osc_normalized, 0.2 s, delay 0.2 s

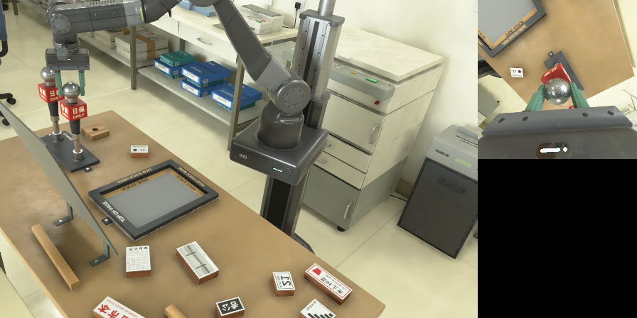R 473 -510 1049, 0 0 -100, 73 -68 -1, 48. Base. Camera 1271 410 1609, -77 -35 -54, -48 87 12

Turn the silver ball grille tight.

[-0.001, 0.000, -0.004, 0.000, 0.001, -0.606, 0.31, 0.000, 0.000, 0.000]
